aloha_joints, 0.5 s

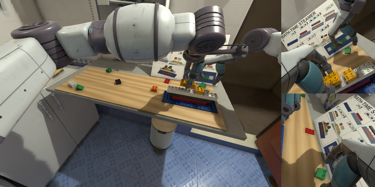R joints 138 52 -99 89 98 -53 -9, 875 -251 68, 4 -6 -100, 73 69 -1, 58, tips 21 19 153, 34 97 154, 9 97 154. L joints 134 22 -85 109 59 -89 81, 730 -111 123, 5 1 -100, -99 9 -5, 25, tips 21 -32 153, 34 -77 155, 9 -78 154. Torso joints 276. Base. Head 11 38. Camera 264 16 387, 77 16 -61, 20 -98 0
[2.341, 0.383, -1.490, 1.904, 1.038, -1.562, 1.418, 0.21, 0.021, -0.032, 0.153, 0.034, -0.077, 0.155, 0.009, -0.078, 0.154, 2.401, 0.904, -1.733, 1.547, 1.714, -0.922, -0.158, 0.49, 0.021, 0.019, 0.153, 0.034, 0.097, 0.154, 0.009, 0.097, 0.154, 0.276, 0.000, 0.000, 0.000, 0.198, 0.660]

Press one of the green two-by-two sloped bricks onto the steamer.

[2.343, 0.371, -1.485, 1.897, 1.046, -1.544, 1.401, 0.09, 0.025, -0.068, 0.141, 0.031, -0.059, 0.149, 0.008, -0.062, 0.147, 2.404, 0.905, -1.732, 1.547, 1.716, -0.926, -0.159, 0.49, 0.021, 0.019, 0.153, 0.034, 0.097, 0.154, 0.009, 0.097, 0.154, 0.273, 0.000, 0.000, 0.000, 0.198, 0.660]
